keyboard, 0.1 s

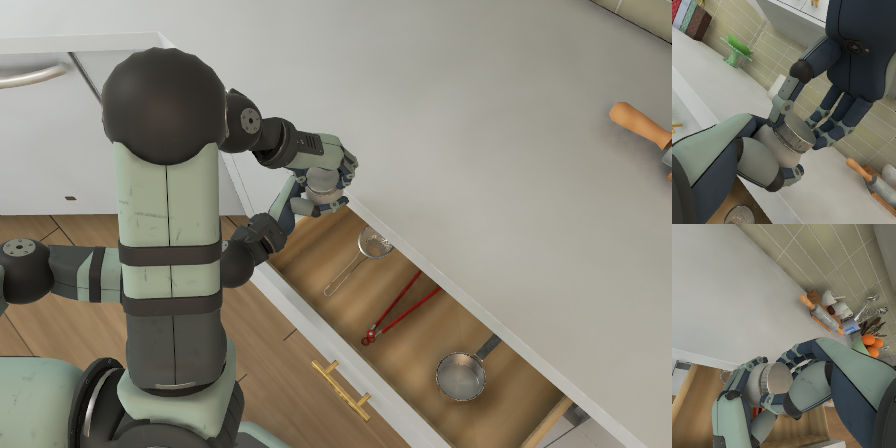R -74 723 489, 0 100 3, 98 -1 22, 41, tips 11 11 104, 19 63 105, 5 65 105, -10 60 103. L -51 762 489, 99 4 14, 14 0 -99, 26, tips 11 -19 103, 18 -63 104, 3 -51 104, -10 -58 102. Camera 1758, -7 87 49, 100 8 0

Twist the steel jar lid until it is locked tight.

R> e1 x15 L> x15
